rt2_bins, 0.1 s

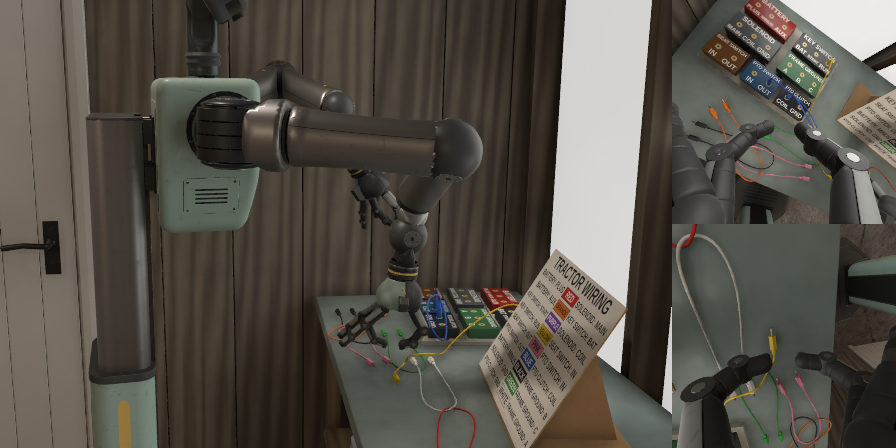R 408 -99 82, -11 2 -99, -97 21 11, 22, tips 0 -21 129, 23 103 129, 0 19 130, -23 102 129. L 525 210 277, 55 -3 -83, 25 -95 20, 21, tips 0 20 145, 23 -103 129, 0 -18 147, -23 -103 129. Base. Camera -88 -1427 606, 27 94 -19, 96 -27 1

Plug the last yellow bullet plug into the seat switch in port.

0 128 128 128 128 128 128 211 128 128 128 128 128 128 128 128 128 128 128 128 128 128 128 128 128 128 213 128 128 128 128 128 128 128 128 128 128 128 128 128 128 128
